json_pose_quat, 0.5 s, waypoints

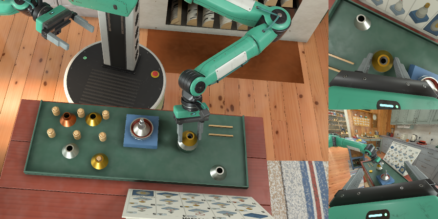R 408 39 317, 35 93 -7, 91 -32 25, 110. L 538 452 74, 50 17 -85, 40 -92 6, 57. Base. Camera 1094 403 1233, -48 -5 -88, -22 97 7
{"right": {"position": [0.408, 0.039, 0.317], "rotation": [0.313, -0.544, -0.490, -0.605], "gripper": 0.110}, "left": {"position": [0.538, 0.452, 0.074], "rotation": [0.029, -0.940, -0.203, -0.273], "gripper": 0.057}, "base": [0.000, 0.000, 0.000]}

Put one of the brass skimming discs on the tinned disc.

{"right": {"rotation": [0.314, -0.544, -0.490, -0.604]}, "left": {"position": [0.538, 0.441, 0.106], "rotation": [0.034, -0.940, -0.201, -0.273], "gripper": 0.048}}
